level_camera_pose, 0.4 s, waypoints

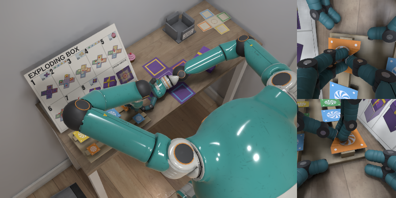R -60 1226 740, -85 33 -41, -45 -5 89, 50, tips 0 -34 130, 12 33 132, -12 33 132. L -87 1196 710, -25 92 29, 58 38 -72, 0, tips 0 6 146, 12 -6 146, -12 -5 145. Base. Camera 2021, 0 85 52, 100 0 0
R485806435415533459455495589050t500500500i500500500m500500500 L478799427475592529558538428000t500500500i500500500m500500500 B500500500

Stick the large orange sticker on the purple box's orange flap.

R486810435415535460455492589051t500498502 L478798427475592529558539428000t500471481i500521488m500519489
